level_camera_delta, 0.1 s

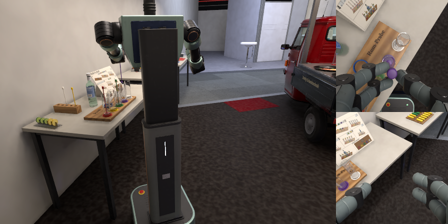R 2 132 1752, -39 64 66, 87 0 50, 57, tips 0 -38 145, 12 37 146, -12 36 146. L -413 218 1746, -6 95 30, 96 -3 28, 4, tips 0 13 145, 12 -12 147, -12 -5 146. Base. Camera 1430, -1 38 93, 100 2 0

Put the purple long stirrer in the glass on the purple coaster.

R500500500500500500501t500500500i500500500m500500500 L497509499499500499496t500498499i500504498m500500500 B500500500
